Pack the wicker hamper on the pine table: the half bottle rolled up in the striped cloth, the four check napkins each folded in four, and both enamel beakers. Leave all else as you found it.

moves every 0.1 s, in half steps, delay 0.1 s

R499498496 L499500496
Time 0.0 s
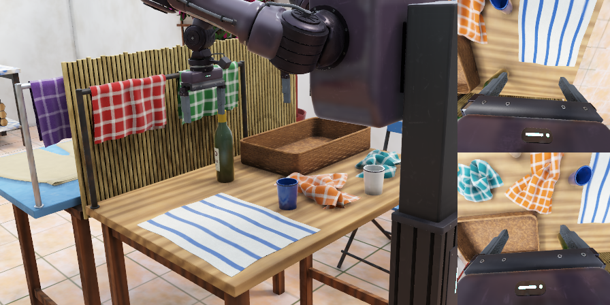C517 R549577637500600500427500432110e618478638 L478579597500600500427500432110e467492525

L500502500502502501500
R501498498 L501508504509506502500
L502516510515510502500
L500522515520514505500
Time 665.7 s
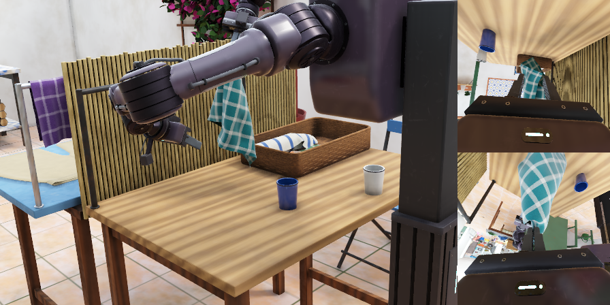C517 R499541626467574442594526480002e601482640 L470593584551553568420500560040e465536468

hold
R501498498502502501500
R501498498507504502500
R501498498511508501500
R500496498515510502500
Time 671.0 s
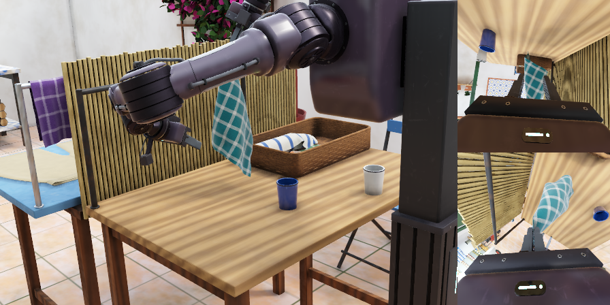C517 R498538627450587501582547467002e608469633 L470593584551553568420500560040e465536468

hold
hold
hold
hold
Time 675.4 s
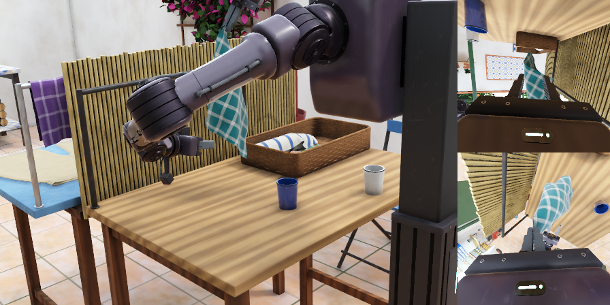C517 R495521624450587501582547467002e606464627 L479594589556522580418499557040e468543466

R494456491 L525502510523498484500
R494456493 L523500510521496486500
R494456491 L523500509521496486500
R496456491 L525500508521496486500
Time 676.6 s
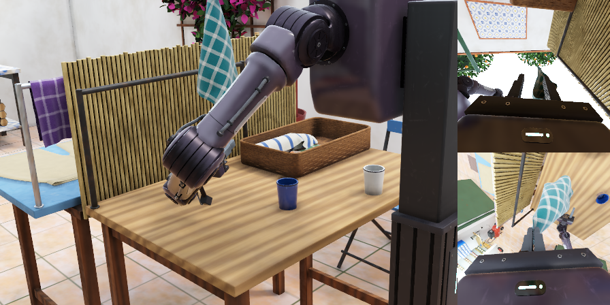C517 R490496620451587501582547467002e601455615 L492595595550469581415500552040e481567473

hold
hold
hold
hold
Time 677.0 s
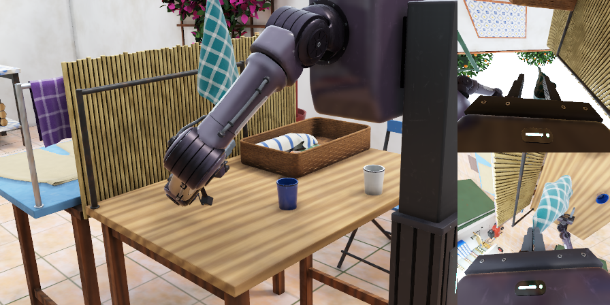C517 R490496620450587501582547467002e601455614 L492595595549469581415500552040e481568473

L502498500
hold
hold
R502500500
hold
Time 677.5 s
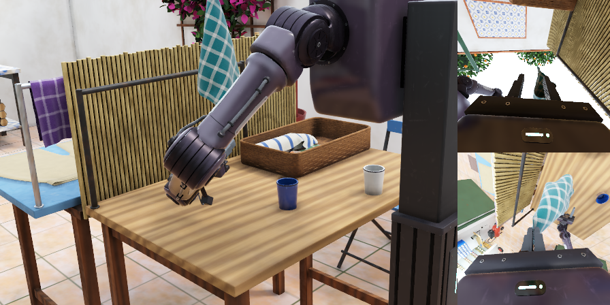C517 R491496620450587501582547467002e601455614 L492595595549469581415500552040e481568473

hold
hold
hold
hold
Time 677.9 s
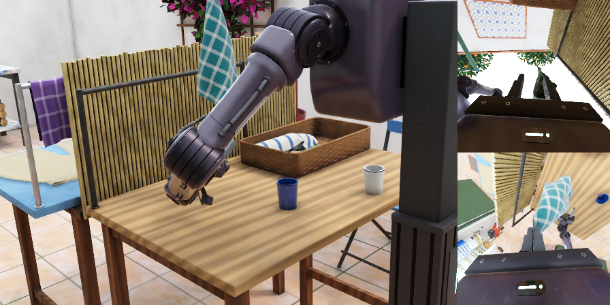C517 R491496620450587501582547467002e601455614 L492595595549469581415500552040e481568473

hold
L503494505
L505490511
L507484519
L508478525500500500503
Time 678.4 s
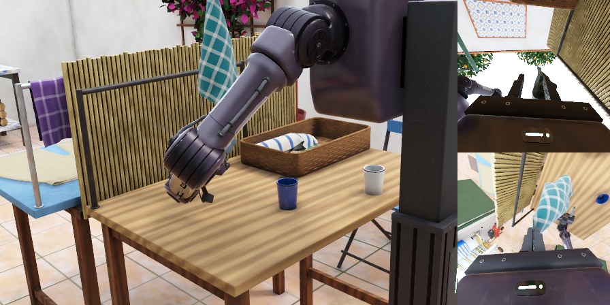C517 R491496620450587501582547467002e601455614 L492594597549469581415500552040e481568473

L509474527
L509474527
L509476529500500502500
L509476529
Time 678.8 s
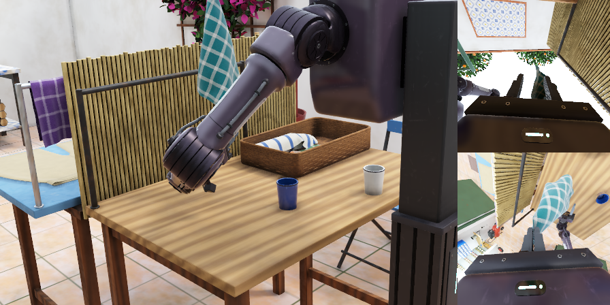C517 R491496620450587501582547467002e601455614 L494588603549469581415500552043e480569476

L513478528
L515480527
L517482527
L517484527
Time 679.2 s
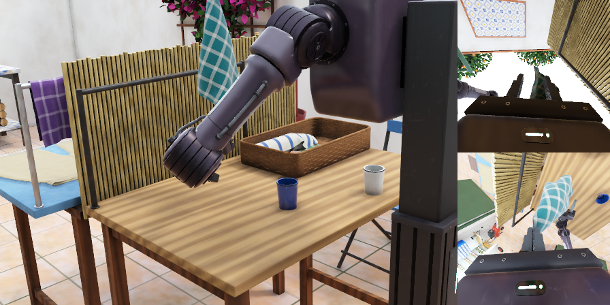C517 R491496620450587501582547467002e601455614 L497584610550469581415500552043e480570480

L514488521
L507492513
L503494505
hold
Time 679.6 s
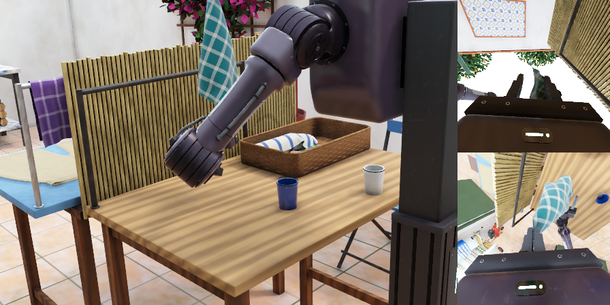C517 R491496620450587501582547467002e601455614 L499582614550469581415500552043e480571483

hold
L501498498500500500486
hold
hold
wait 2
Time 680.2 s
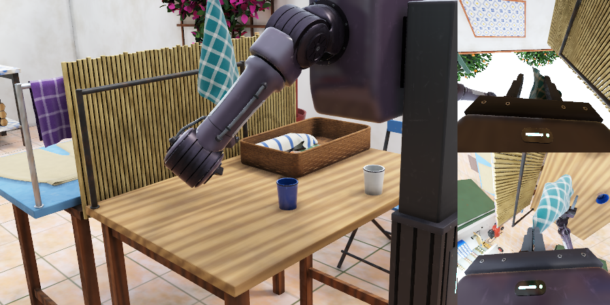C517 R491496620450587501582547467002e601455614 L499581614550469581415500552037e480571484

hold
L500500498500500500485
hold
hold
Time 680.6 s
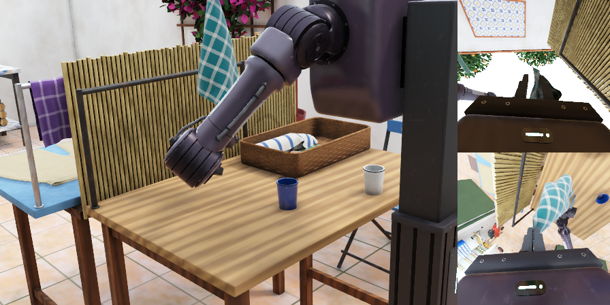C517 R491496620450587501582547467002e601455614 L499582614550469581415500552015e480571484

hold
L501498498500500500487
hold
hold
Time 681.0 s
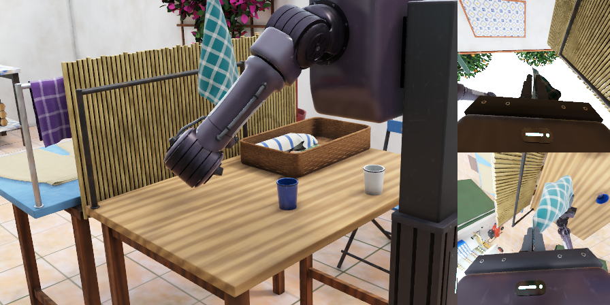C517 R491496620450587501582547467002e601455614 L499581614550469581415500552002e480571484

hold
hold
hold
hold
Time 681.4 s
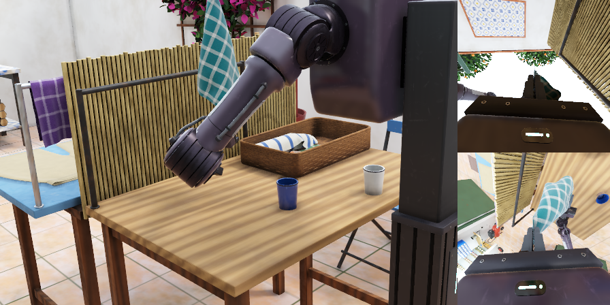C517 R491496620450587501582547467002e601455614 L499581614550469581415500552002e480571484

hold
R507502502500502498500 L494496493497500503500
R512508507498504499500 L484492488489502507500
R518514512494504500500 L472486480485504512500e466454482
R523520519492504500500 L465482476479506516500
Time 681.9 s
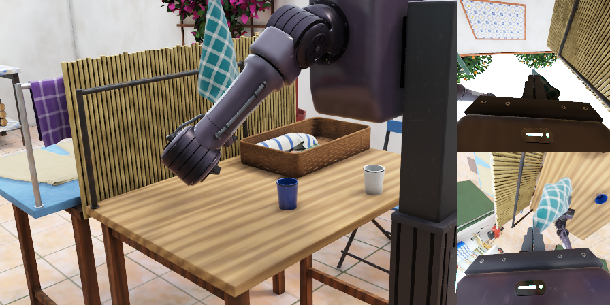C517 R492497621451587501582546465002e602455615 L497581613551474582415500552002e478568482

R526522522489504499500 L460480473475506517500
R528520522489506499500 L458482474473504517500
R528522520491506498500 L458480472475506517500
R527522518491506498500 L459478469475506517500
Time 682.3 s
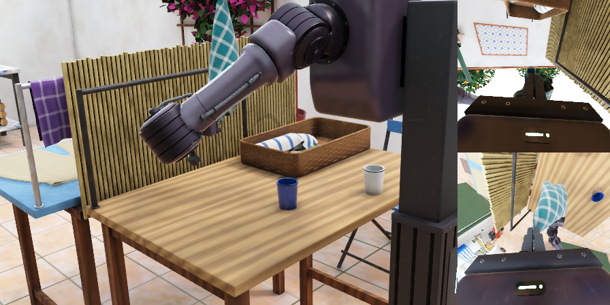C517 R497502626451587496580543459002e607458621 L488577608555495583417499556002e470555476

R526522520491506498500 L458480472476506519500
R524522521489506499500 L460480473476506519500
R524526521489506499500 L465478476476506519500
R523528519492504500500 L469476477478506520500
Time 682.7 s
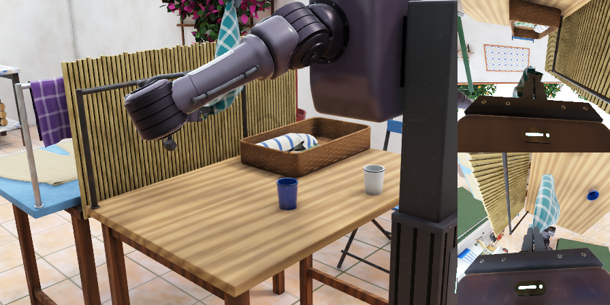C517 R502507631452587492579538452002e611462626 L479573602558519579419499559002e465543473

R521530517492504500500 L472474480479506522500
R519532516490506501500 L475472484479508524500
R519532516490506501500 L478472485481508523500
R519534516489506499500 L478472485481508523500
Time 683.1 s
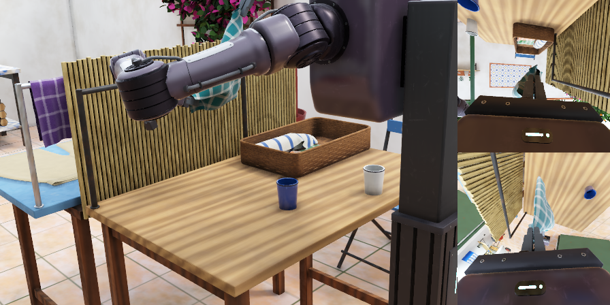C517 R507514636452587487577535446002e616468631 L472567598557541572423496563002e462535476

R519534516489506499500e516520514 L478470485481508523500
R519534516490506501500e518520514 L480470485481506523500
R519534516490506501500 L480470485481506523500
R518536512490506501500 L480470485481506523500e485456539
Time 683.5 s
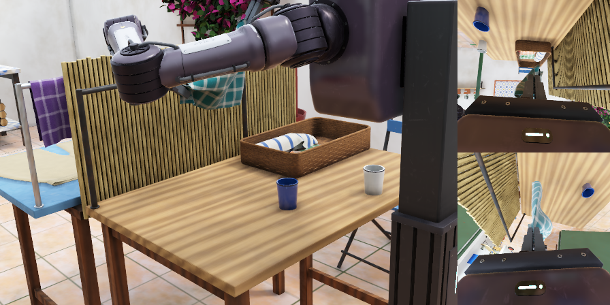C517 R511522640451586482574530440002e620473635 L467561595551560562427492568002e459528482

R516542512490506501500 L482470488481506523500e489450538
R515546511490504501500 L487468491482504525500e491448535
R512552507488504503500 L493468496482500525500e497446536
R511558503486504503500 L498468500482498525500e498446542
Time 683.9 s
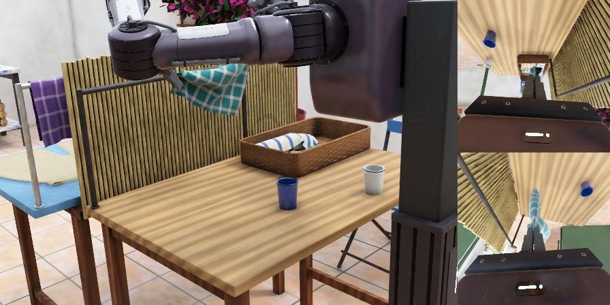C517 R514532643450584477572525435002e624479639 L462554593540576550432489572002e457518489

R510562499486504503500 L503468503482498525500e502440541
R510564499486504503500 L505470505482496525500e508424533
R510568498485502504500 L505470503482496525500e515420533
R507564496486502503500 L505468503484496525500e520422536
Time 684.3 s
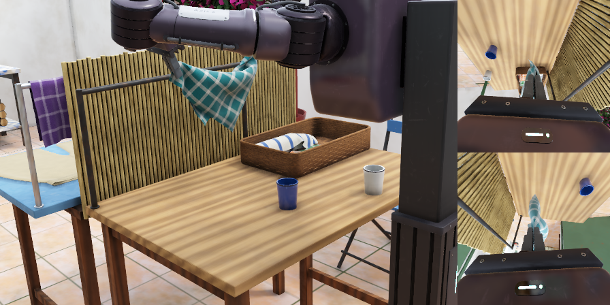C517 R516546644447580470569519430002e628488643 L463547594523589539433486573002e457504496

R505566495486504503500 L505472505485496522500e524428537
R501564489487504505500 L506474507487496520500e528432538
R497564482485504506500 L510480508488496518500e530440538
R492564477485504504500 L515486509490496517500e528450538
